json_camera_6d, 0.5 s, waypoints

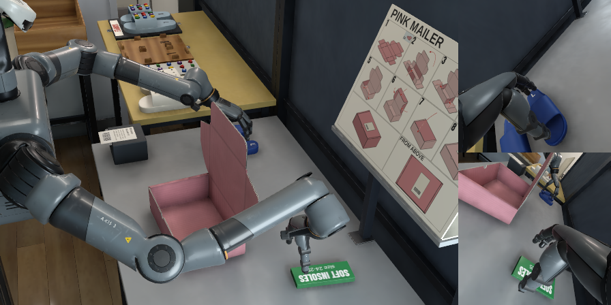R 168 240 1371, -1 84 55, -17 -54 82, 86, tips 17 -5 124, 28 97 125, 6 98 125, -17 98 121. L 8 -55 1880, 6 84 55, -100 4 6, 86, tips 16 5 123, 28 -98 125, 6 -98 125, -17 -98 121. Base. Camera 1053, 1 -84 -55
{"right": {"position": [0.168, 0.240, 1.371], "rotation": [-0.985, 0.089, -0.148, -0.172, -0.541, 0.823], "gripper": 0.086, "thumb": [0.017, -0.005, 0.124], "index": [0.028, 0.097, 0.125], "middle": [0.006, 0.098, 0.125], "ring": [-0.017, 0.098, 0.121]}, "left": {"position": [0.008, -0.055, 1.880], "rotation": [-0.026, 0.548, -0.836, -0.998, 0.039, 0.057], "gripper": 0.086, "thumb": [0.016, 0.005, 0.123], "index": [0.028, -0.098, 0.125], "middle": [0.006, -0.098, 0.125], "ring": [-0.017, -0.098, 0.121]}, "base": [0.000, 0.000, 0.000]}

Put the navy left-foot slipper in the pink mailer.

{"right": {"position": [0.168, 0.239, 1.371], "rotation": [-0.985, 0.089, -0.147, -0.172, -0.541, 0.823], "gripper": 0.086, "thumb": [0.017, -0.005, 0.124], "index": [0.029, 0.098, 0.125], "middle": [0.006, 0.098, 0.125], "ring": [-0.017, 0.098, 0.121]}, "left": {"position": [0.008, -0.026, 1.898], "rotation": [-0.034, 0.549, -0.835, -0.997, 0.036, 0.064], "gripper": 0.086, "thumb": [0.017, 0.004, 0.123], "index": [0.029, -0.097, 0.125], "middle": [0.006, -0.098, 0.125], "ring": [-0.017, -0.097, 0.121]}, "base": [0.000, 0.000, 0.000]}
